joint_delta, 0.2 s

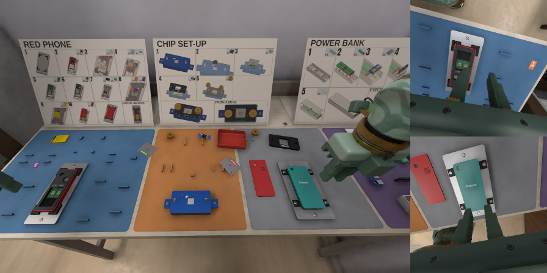R joints 98 73 -81 136 -125 116 23, 360 -289 114, 1 0 -100, 2 -100 0, 21. L joints 125 99 -108 126 131 -119 69, 336 446 105, 1 -1 -100, -2 100 -1, 31. Torso joints 269. Base. Head 0 48. Camera 174 0 450, 67 0 -74, 0 -100 0

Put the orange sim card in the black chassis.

R502500501500501503500500 L528531474428467500395500 T499 B500500500
